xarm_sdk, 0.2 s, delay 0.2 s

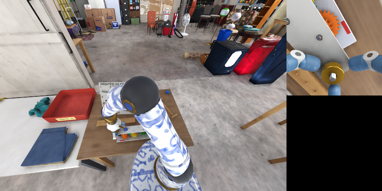R 319 296 101, 0 1 -100, -47 89 1, 42, tips 0 -29 132, 25 14 132, -25 14 132. Base. Camera 19 142 777, 68 -8 -73, -11 -99 0
arm.set_servo_cartesian([318.7, 296.3, 101.4, 179.4, 0.5, -152.3])
arm.set_gripper_position(250)
arm.move_thumb(0.0, -29.0, 132.2)
arm.move_index(24.9, 14.5, 132.4)
arm.move_middle(-25.0, 14.5, 132.1)
base.move(0.0, 0.0, 0.0)

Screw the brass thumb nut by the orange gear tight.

arm.set_servo_cartesian([318.0, 295.4, 100.7, 179.9, 0.6, -96.6])
arm.set_gripper_position(251)
arm.move_thumb(0.0, -29.8, 132.2)
arm.move_index(25.0, 14.5, 132.3)
arm.move_middle(-24.8, 14.4, 132.0)
base.move(0.0, 0.1, 0.0)
